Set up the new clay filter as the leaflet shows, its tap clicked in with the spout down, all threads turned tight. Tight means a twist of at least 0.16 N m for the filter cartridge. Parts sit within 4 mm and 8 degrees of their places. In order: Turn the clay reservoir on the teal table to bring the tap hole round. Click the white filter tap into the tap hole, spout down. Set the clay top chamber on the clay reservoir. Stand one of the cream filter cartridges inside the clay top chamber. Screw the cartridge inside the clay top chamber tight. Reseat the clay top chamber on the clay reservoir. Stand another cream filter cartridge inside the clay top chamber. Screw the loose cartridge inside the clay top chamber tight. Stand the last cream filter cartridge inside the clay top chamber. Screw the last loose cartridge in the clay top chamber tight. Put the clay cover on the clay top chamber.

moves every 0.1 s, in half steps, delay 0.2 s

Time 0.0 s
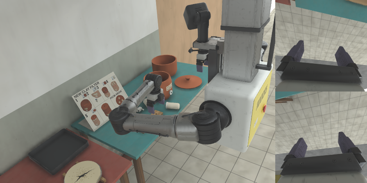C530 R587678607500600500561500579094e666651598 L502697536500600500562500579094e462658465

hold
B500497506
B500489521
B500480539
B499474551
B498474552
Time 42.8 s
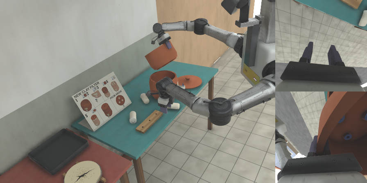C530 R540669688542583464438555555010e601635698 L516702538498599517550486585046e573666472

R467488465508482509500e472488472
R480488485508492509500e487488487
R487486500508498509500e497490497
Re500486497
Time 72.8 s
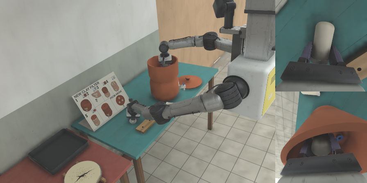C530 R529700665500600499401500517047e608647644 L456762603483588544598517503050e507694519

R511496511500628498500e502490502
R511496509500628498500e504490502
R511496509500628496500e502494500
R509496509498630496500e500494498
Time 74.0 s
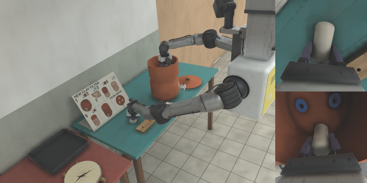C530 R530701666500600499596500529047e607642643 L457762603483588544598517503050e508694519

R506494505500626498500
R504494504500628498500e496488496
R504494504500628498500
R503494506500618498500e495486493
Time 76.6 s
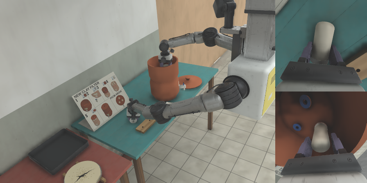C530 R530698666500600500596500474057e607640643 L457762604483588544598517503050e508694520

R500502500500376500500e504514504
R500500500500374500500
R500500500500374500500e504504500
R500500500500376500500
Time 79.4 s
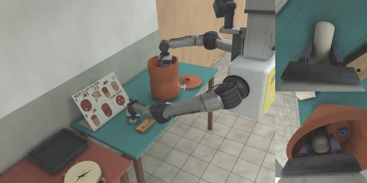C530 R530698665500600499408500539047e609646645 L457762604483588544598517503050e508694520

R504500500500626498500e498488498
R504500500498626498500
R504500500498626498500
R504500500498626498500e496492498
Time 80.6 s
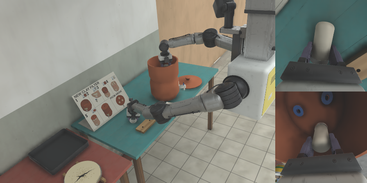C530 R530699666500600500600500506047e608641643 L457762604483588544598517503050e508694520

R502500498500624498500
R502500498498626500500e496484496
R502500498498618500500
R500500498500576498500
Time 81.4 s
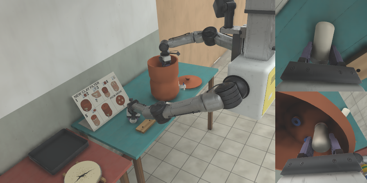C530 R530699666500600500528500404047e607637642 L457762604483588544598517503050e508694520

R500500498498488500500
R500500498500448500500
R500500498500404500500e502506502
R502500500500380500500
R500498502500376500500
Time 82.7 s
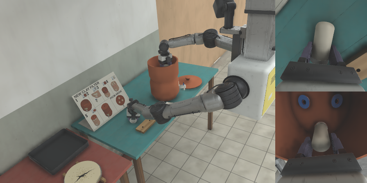C530 R530698665500600499581500558056e608642643 L457762604483588544598517503050e508694520

R500500498500374500500e500508502
R500500500500376500500
R500500502500376500500
R500500500500374500500e500504500
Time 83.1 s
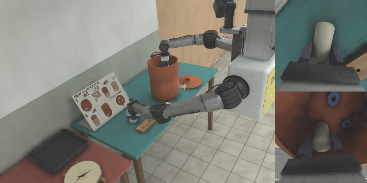C530 R530698665500600499505501600056e608644644 L457762604483588544598517503050e508694520

R500500500500374502500
R500500500500374502500
R500502500500374500500e502508500
R500498498500374500500
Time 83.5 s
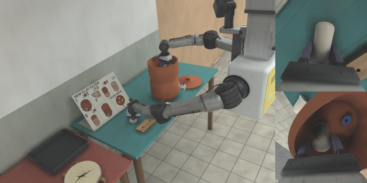C530 R530698665500600499419500558056e609646645 L457762604483588544598517503050e508694520

R500498500500374502500e500502502
R500500500500376502500
R500502500500374502500
R500502500500384500489e500502498
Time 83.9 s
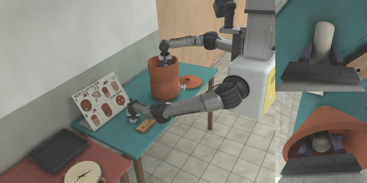C530 R530698665500600499401500484056e609646645 L457762604483588544598517503050e508694520

R500500500500426500500
R500498500500480500500
R500500500500546500500
R500500500500596500500
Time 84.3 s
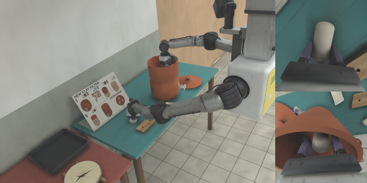C530 R530698665500600499439500421056e609647645 L457762604483588544598517503050e507694519

R500500500500620500500e502492500
R500500500500626500500
R500500500500626498500
R500500500500626498500e496496498
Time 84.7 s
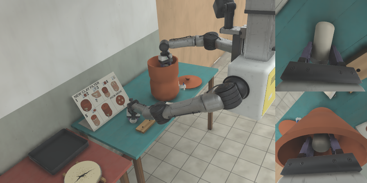C530 R530698665500600499407500463047e609647645 L457762604483588544598517503050e507694519

R502500500500626498500
R502500500500626498500e500492498
R502500500500626498500
R504500500500626498500e498490498
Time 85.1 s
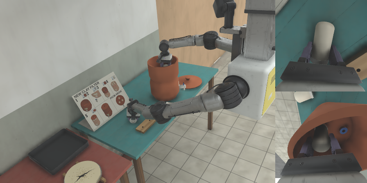C530 R530698665500600499413500549047e608646644 L457762604483588544598517503050e508694520

R504500498498626498500
R504500498498626498500e498486496
R504500498498626498500
R504500496500624498500
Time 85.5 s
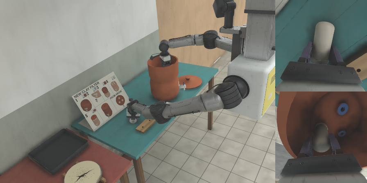C530 R530698665500600499495501600047e608644644 L457762604483588544598517503050e508694520

R504500496500624498500
R504502496498626498500e500488496
R502502496498626500500
R502502496498626500500
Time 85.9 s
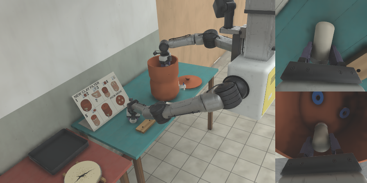C530 R530698666500600500574500567047e608642643 L457762604483588544598517503050e508694520

R502502496498626500500e498490498
R502500496498626500500
R500500496498626498500
R500500496498624498500e497488492
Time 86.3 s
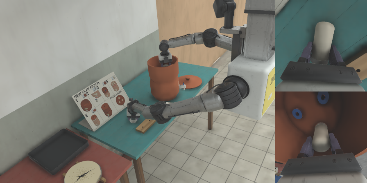C530 R530698666500600500600500495047e608641643 L457762604483588544598517503050e508694520

R500502496500626500500
R500502496500618500500
R500500496500578500500
hold
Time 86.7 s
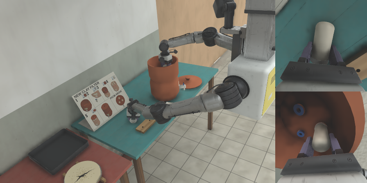C530 R530699666500600500550500413047e607638642 L457762604483588544598517503050e508694520

hold
hold
R500500496498498500509
R500500496498488500500
R500500496500450500500e498500502
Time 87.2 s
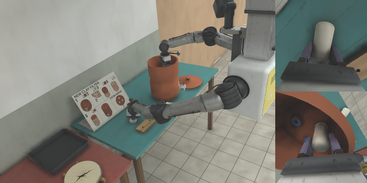C530 R530699666500600500528500404047e607638642 L457762604483588544598517503050e508694520

R500500496500408500500
R500500498500384500500
R500502502500380500500e502514504
R500500502500380500500
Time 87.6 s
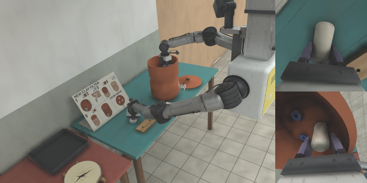C530 R530699665500600500565500424056e607639643 L457762604483588544598517503050e508694520

R500500500500382500500e500506502
R500498500500382500500
R498498500500382502500
R500500500500382500500e502508502
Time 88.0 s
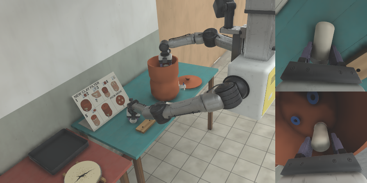C530 R530699665500600500599500488056e608640643 L457762604483588544598517503050e508694520

R502500500500382500500
R500498500500382500500
R500500502500380500500e498508502
R500500500500382500500
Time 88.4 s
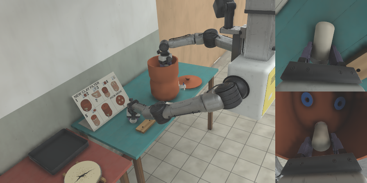C530 R530698665500600499567500574056e608643644 L457762604483588544598517503050e508694520

R500500500500382500500e500502500
R500500500500382500500
R500500500500382502500
R500500500500382502500e500506504
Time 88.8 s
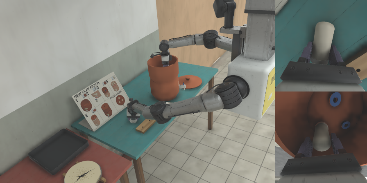C530 R530698665500600500489501599056e608644644 L457762604483588544598517503050e508694520

R500500500500382500500
R498500500500382500500
R500502500500388500489e500504500
R500500500500430500500
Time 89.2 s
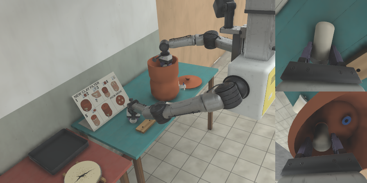C530 R530698665500600499425500566056e609645644 L457762604483588544598517503050e508694520

R500498500500482500500
R500500500500544500500
R500500500500590500500
R502500500500612500500e502492500
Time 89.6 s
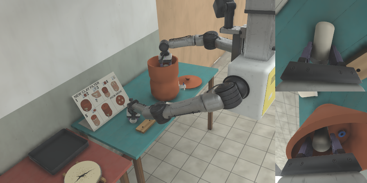C530 R530698665500600499402501522048e608646644 L457762604483588544598517503050e508694520

R502500500500618500500
R502500498500618498500
R502500498500618498500e500494498
R504500498500618498500
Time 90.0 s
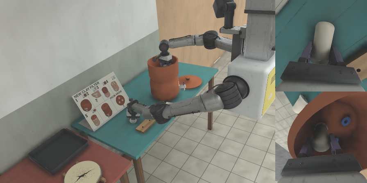C530 R530698665500600499449500586047e608645644 L457762604483588544598517503050e508694520

R504500498498620500500e502488500
R504500498498618500500
R504500496498618498500
R504500496498618498500e498490498
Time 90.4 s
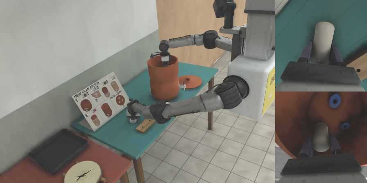C530 R530698666500600500519501598047e608644644 L457762604483588544598517503050e508694520

R502500496498618498500
R502500496498618498500
R502500496498618498500e498490496
R502500496500618498500
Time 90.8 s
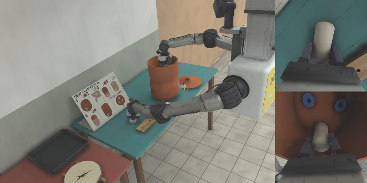C530 R530698666500600500590500543047e608642643 L457762604483588544598517503050e508694520

R502500496500618498500e498488496
R500500498500620500500
R502500500500620500500e498488496
R502500500498620500500
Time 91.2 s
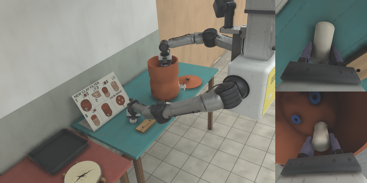C530 R530698665500600500596500472047e607640643 L457762604483588544598517503050e508694520

R506502503500612498500e496488496
R504502500500574498500
hold
hold
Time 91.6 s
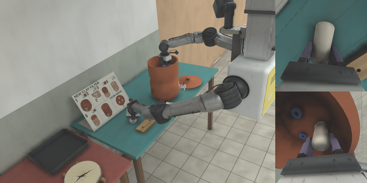C530 R530698665500600499545500411047e607638642 L457762604483588544598517503050e508694520

hold
R502500498500502500512
hold
hold
hold
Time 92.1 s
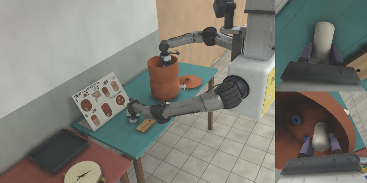C530 R530698665500600500533500406046e607638642 L457762604483588544598517503050e508694520

hold
hold
R500494502500492500500 L500494500
R500482500500480500500 L500484500
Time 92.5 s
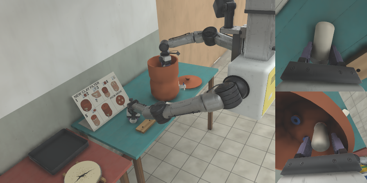C530 R530699665500600500533500406058e607637642 L457762604483588544598517503050e508694520

R500462502500456500500 L506464499
R501440506500430500500 L519442494
R510434521500410500484e510476501 L538424482
R520446536500400500500e517482506 L561414472
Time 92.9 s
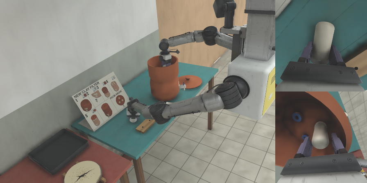C530 R530693665500600500552500415058e608635642 L458757604483588544598517503050e504691514

R533464552500396500500e521496514 L580414464e465456412
R542478563500392500500e524504521 L593416459e470458419
R545486569500394500500e524508521 L586426461e479466431
R541490567500398500500e520510516 L570442467
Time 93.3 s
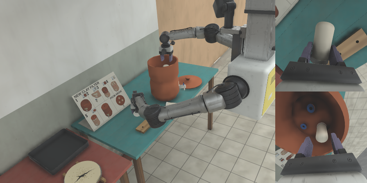C530 R534684672500600500592500461051e610633643 L469742599483588544598518503050e498685501

R536492556500412500500e515510514 L546460479
R524496539500438500500e509508507 L523480490
R514498524500464500500
R505498509500484500500
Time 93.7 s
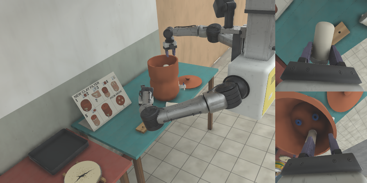C530 R543681685500600499595500530042e615635647 L483730592483588544598517503050e495679490

L498498502
hold
hold
B500500504
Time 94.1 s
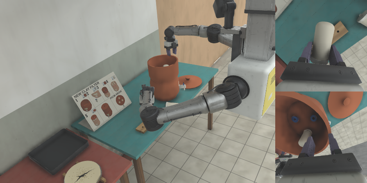C530 R545681688500600499589500545042e615636647 L484729591483588544598517503050e495679490

B500500516
R498500500 B500500534
B500500551
B500500562
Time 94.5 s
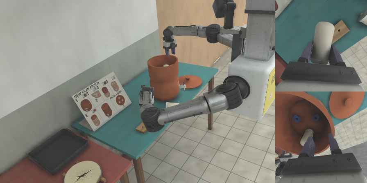C530 R540681686500600499588500548042e613636647 L483729588482588543598517506050e495679488

B500500564
B500500557
B500500544
B500500525
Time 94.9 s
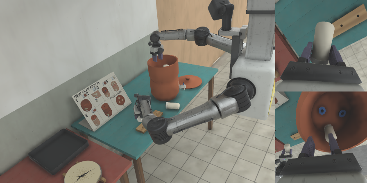C530 R513681667500600499578500562042e593636642 L473729560475588540596517522050e502679466

hold
hold
hold
hold
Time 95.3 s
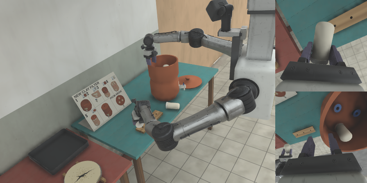C530 R504681659500600499574500567042e583636638 L471729550473588538594517528050e508679455

hold
hold
hold
R499514502
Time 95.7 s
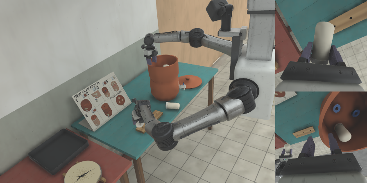C530 R504681659500600499574500567042e583636638 L471729550473588538594517528050e507679455

R499534502
R499558502
R499572502502500501500
R499574502
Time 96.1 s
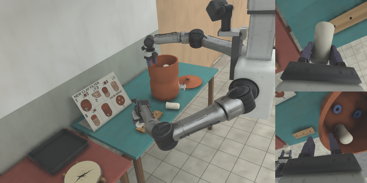C530 R504685660500600499574500567042e583637639 L471729550473588538594517528050e507679455

R500564500500500500460
R500546500500500500460
R498526499500500500460
R500510500
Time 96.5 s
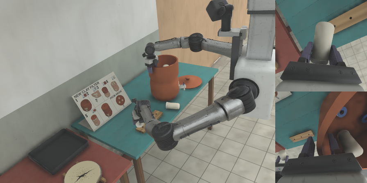C530 R504699660500600500574500567042e583645640 L471729550473588538594517528050e507679455

R500504500500500500463
hold
hold
hold
